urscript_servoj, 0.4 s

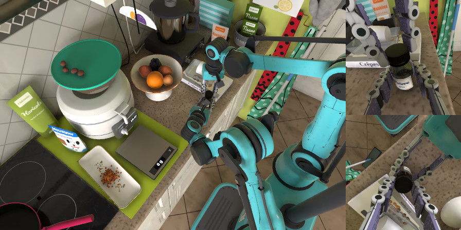R joints 9 13 118 0 90 42, 496 -252 999, 0 0 -100, 78 63 0, 34. L joints -26 40 157 63 55 106, 495 -251 937, 21 -90 -37, -97 -22 0, 40. Torso joints 115. Camera 225 377 1848, 33 -43 -84, -81 -59 -2
servoj([0.1565, 0.2208, 2.0513, -0.0007, 1.5632, 0.7384]) # right
rq_move(180) # right
servoj([-0.4492, 0.6921, 2.7338, 1.0964, 0.9527, 1.8575]) # left
rq_move(166) # left
set_torso([0.115])

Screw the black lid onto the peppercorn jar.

servoj([0.1556, 0.2264, 2.0530, -0.0046, 1.5705, 1.7936]) # right
rq_move(200) # right
servoj([-0.4487, 0.6916, 2.7343, 1.0970, 0.9509, 1.8570]) # left
rq_move(187) # left
